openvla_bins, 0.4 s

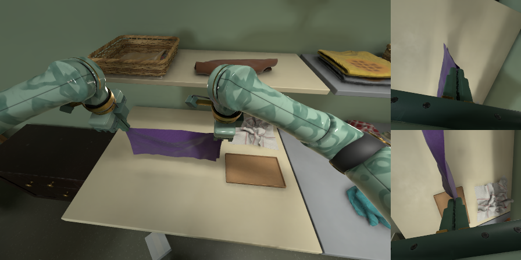R 76 11 474, 4 44 90, 10 -90 43, 2. L -228 -10 496, 4 44 90, 10 -89 44, 2. Base. Head 6 46. Camera 1405, 0 -70 -72

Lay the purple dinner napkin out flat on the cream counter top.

124 111 112 125 162 111 6 129 145 146 124 162 111 6 128 128 128 128 128
